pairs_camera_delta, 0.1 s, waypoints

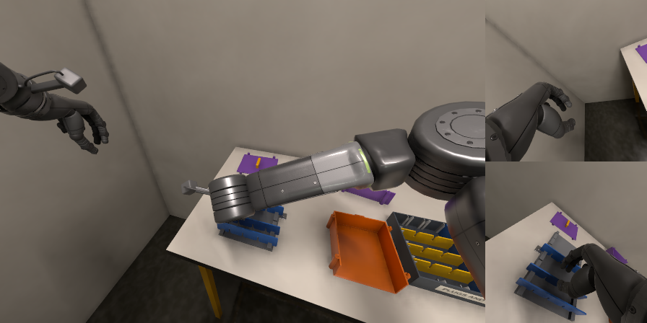R 7 138 518, 4 74 67, 31 -64 70, 22, tips 15 28 125, 24 65 125, 6 66 125, -10 40 66, -21 39 60. L -348 -43 435, 0 74 68, 15 67 -73, 23, tips 15 -28 124, 24 -65 125, 6 -65 125, -10 -40 66, -22 -39 60. Base. Camera 495, -1 -80 -60

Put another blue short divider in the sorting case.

R: position x=+0 y=+12 z=+8 rotation rx=-0.3 ry=+0.6 rz=+0.4 grip=-8 thumb thumb_x=+0 thumb_y=+6 thumb_z=+0 index index_x=+0 index_y=-5 index_z=+0 middle middle_x=+0 middle_y=-4 middle_z=+0 ring ring_x=+0 ring_y=+0 ring_z=+0 little little_x=+1 little_y=-1 little_z=-1 | L: position x=+0 y=+0 z=+0 rotation rx=-0.1 ry=-0.2 rz=+0.3 thumb thumb_x=+0 thumb_y=+0 thumb_z=+0 index index_x=-1 index_y=+0 index_z=+0 middle middle_x=+0 middle_y=+0 middle_z=+0 little little_x=+1 little_y=+0 little_z=+0 | base forward=+0 left=+0 turn_left=+0.0
